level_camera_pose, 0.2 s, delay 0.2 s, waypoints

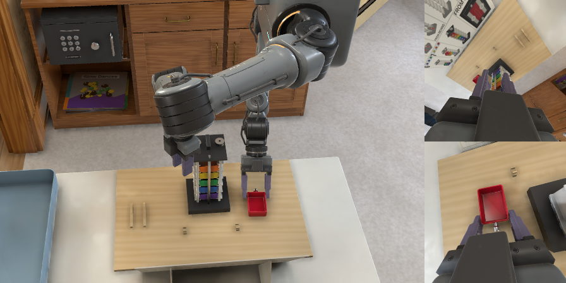R 156 1421 1153, 0 77 -64, -100 0 -1, 61. L -64 1150 1027, 0 100 0, -63 0 78, 32. Base. Camera 1449, 1 72 70, 100 -1 0
R539855538500577436400500499061 L484787507500600500437500578032 B500500500

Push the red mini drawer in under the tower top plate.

R539853539502577436400500498047 L484787507499600500437500578032
